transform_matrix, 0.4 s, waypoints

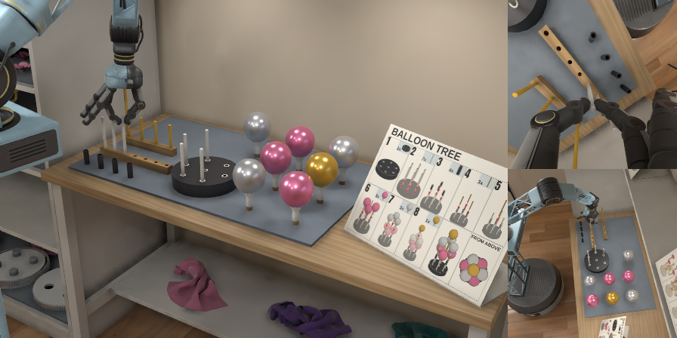R 639 300 153, -9 5 -99, -86 49 10, 3, tips 0 -15 175, 30 112 168, 0 11 178, -30 113 167. Camera -535 -1323 910, 67 61 -43, 68 -74 0
matrix: -0.494 -0.865 -0.090 0.639 -0.869 0.491 0.054 0.300 -0.003 0.105 -0.995 0.153; gripper: 0.003; thumb: 0.000 -0.015 0.175; index: 0.030 0.112 0.168; middle: 0.000 0.011 0.178; ring: -0.030 0.113 0.167

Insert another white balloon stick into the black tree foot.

matrix: -0.502 -0.860 -0.089 0.652 -0.865 0.500 0.049 0.271 0.002 0.102 -0.995 0.223; gripper: 0.000; thumb: 0.000 0.006 0.165; index: 0.030 0.108 0.170; middle: 0.000 -0.021 0.161; ring: -0.030 0.107 0.171
